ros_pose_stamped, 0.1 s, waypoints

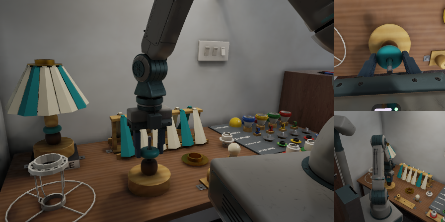R 368 308 886, 0 0 -100, 23 -97 0, 55. Base. Camera -206 389 1157, 94 -21 -26, -21 -98 2
pose: {position: {x: 0.3683, y: 0.3084, z: 0.8857}, orientation: {x: -0.993, y: -0.116, z: 0.000, w: 0.001}}
gripper: {position: 0.0549}
base: {forward: 0.0000, left: 0.0000, turn_left: 0.000}

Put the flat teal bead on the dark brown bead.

pose: {position: {x: 0.3683, y: 0.3072, z: 0.8745}, orientation: {x: -0.993, y: -0.119, z: -0.004, w: 0.000}}
gripper: {position: 0.0522}
base: {forward: 0.0009, left: 0.0000, turn_left: 0.000}
